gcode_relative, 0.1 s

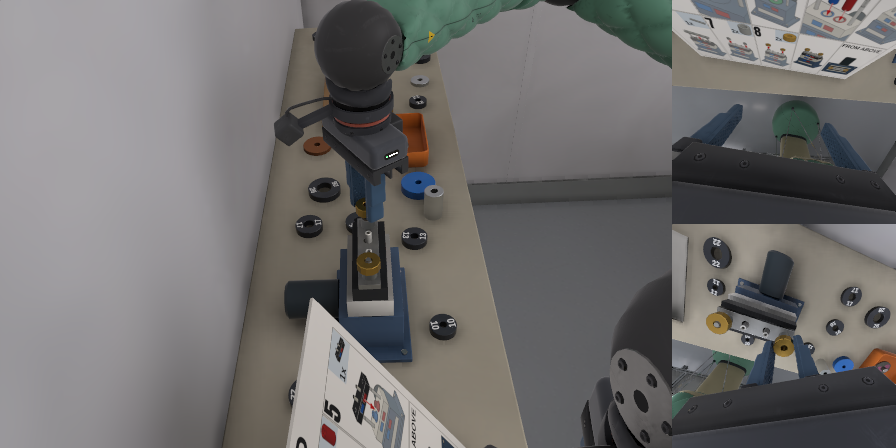R 756 -138 164, 0 0 -100, 65 -76 0, 27. L 553 264 233, 0 0 -100, 0 -100 0, 110. Camera 666 402 633, 18 -72 -67, -98 -17 -8

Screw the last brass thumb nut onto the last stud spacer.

T1 G91 G1 X0.3 Y-0.9 Z-2.6 A0.0 B0.0 C0.0 S0.4
